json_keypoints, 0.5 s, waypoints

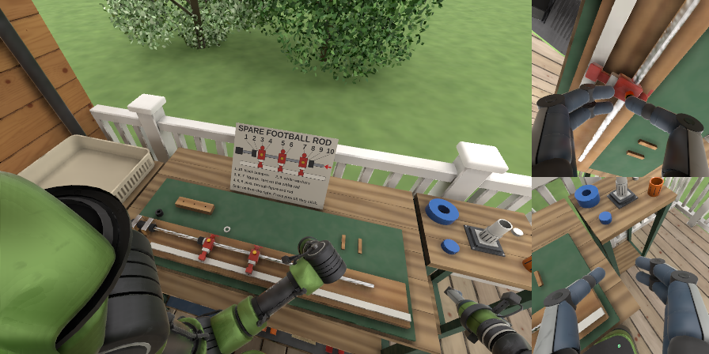R 499 -330 185, 68 -22 -70, -31 -95 0, 42, tips 0 -30 145, 12 29 147, -12 29 146. L 433 74 68, 0 0 -100, 79 62 1, 13, tips 0 14 127, 12 -16 131, -12 -16 131. Base. Head 29 47. Camera 100 38 837, 60 33 -73, 48 -88 0
{"right": {"points": [418.2, -303.7, 269.4, 508.9, -300.5, 184.9, 489.9, -359.6, 185.1], "thumb": [0.0, -30.1, 145.2], "index": [11.5, 28.9, 146.6], "middle": [-11.5, 29.1, 146.2]}, "left": {"points": [432.4, 73.0, 187.9, 445.8, 83.7, 68.0, 419.8, 63.4, 67.8], "thumb": [0.0, 14.4, 127.4], "index": [11.5, -15.7, 130.6], "middle": [-11.5, -15.7, 130.8]}, "base": [0.0, 0.0, 0.000], "head": [0.498, 0.819]}

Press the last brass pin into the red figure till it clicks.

{"right": {"points": [418.9, -303.6, 269.3, 509.5, -300.2, 184.7, 490.4, -359.8, 185.0], "thumb": [0.0, -30.2, 145.1], "index": [11.5, 28.6, 146.4], "middle": [-11.5, 29.2, 146.1]}, "left": {"points": [433.6, 73.1, 184.1, 448.2, 85.0, 64.1, 418.5, 61.8, 64.1], "thumb": [0.0, 20.1, 132.6], "index": [11.5, -16.3, 130.4], "middle": [-11.5, -16.3, 130.2]}}
